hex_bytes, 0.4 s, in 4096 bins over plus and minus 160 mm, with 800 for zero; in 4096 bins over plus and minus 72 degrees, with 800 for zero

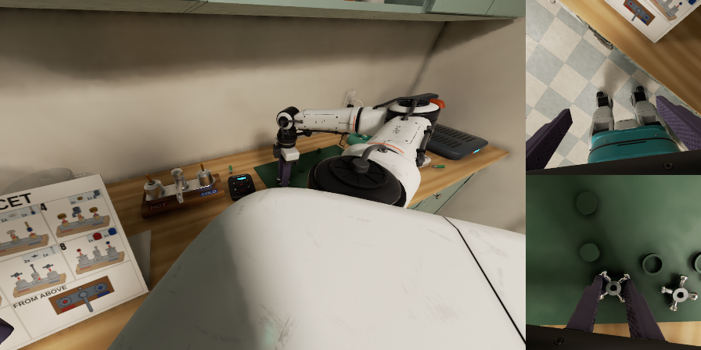R 84 473 545, 1 100 0, 26 0 -97, 33. L -231 172 -38, 0 100 0, 32 0 95, 128. Base. Head -71 39. Camera 496, 0 63 77, 100 0 0

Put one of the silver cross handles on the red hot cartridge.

6D67B95A18057FD7ADFFF800800800800800800000800800800800800
